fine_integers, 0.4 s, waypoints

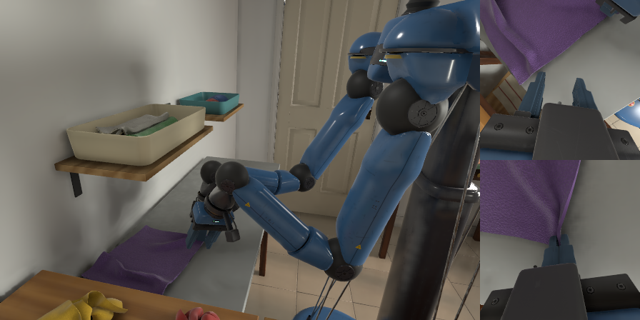R 554 73 25, 15 11 -98, 24 -97 -7, 4. L 504 221 120, 41 -8 -91, -77 -57 -29, 43. Base. Camera 277 789 577, 20 -92 -35, -98 -22 2
55405,7333,2538,-30226,-3537,-2457,390,50411,22113,11976,-26061,13949,-6196,4344,0,0,0

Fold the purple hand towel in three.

53632,5433,2600,-30171,-3753,-2588,0,50962,20849,11524,-23980,16657,-5639,4345,-1,-10,-2
